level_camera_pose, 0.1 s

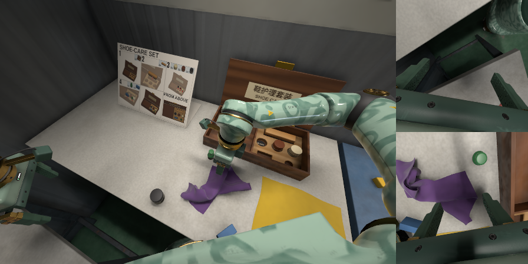R 85 447 223, 0 100 0, 42 1 91, 71. L -390 399 103, 0 100 0, 39 0 -92, 110. Base. Head -12 52. Camera 1349, 0 79 61, 100 0 0
R521612306500600500542501591071 L402600276500600500539500408110 B500500500 E500500

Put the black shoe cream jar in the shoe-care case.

R509612300
